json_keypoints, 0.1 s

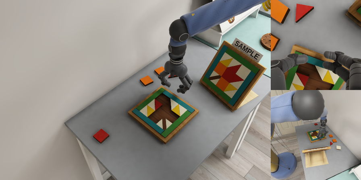R 760 -254 57, 0 0 -100, -94 -33 0, 39, tips 0 -32 159, 15 30 160, -15 30 160. Base. Camera 203 460 1045, 52 -43 -74, -68 -73 -6
{"arm": {"points": [760.0, -254.6, 177.4, 787.9, -244.7, 57.4, 731.7, -264.2, 57.5], "thumb": [0.0, -32.1, 158.7], "index": [15.2, 29.9, 160.4], "middle": [-15.2, 29.8, 160.4]}, "base": [0.0, 0.0, 0.000]}

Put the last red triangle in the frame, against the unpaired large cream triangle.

{"arm": {"points": [791.8, -290.7, 177.2, 821.7, -290.3, 57.3, 762.4, -293.1, 57.2], "thumb": [0.0, -32.0, 158.7], "index": [15.2, 30.0, 160.3], "middle": [-15.2, 29.9, 160.3]}}
